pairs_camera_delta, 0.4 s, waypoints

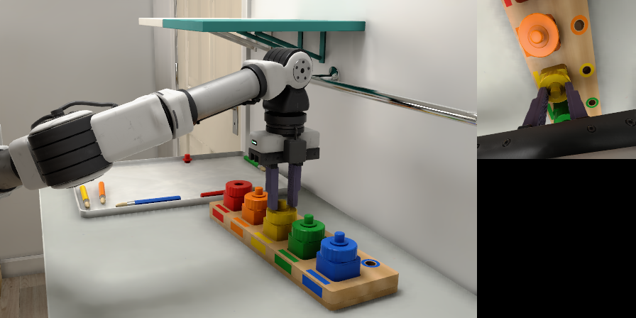R 76 71 929, -1 97 25, 91 -10 41, 28. Base. Camera 402, 1 -97 -26

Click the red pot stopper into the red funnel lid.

position x=-2 y=-14 z=-3 | base forward=+0 left=+0 turn_left=+0.0
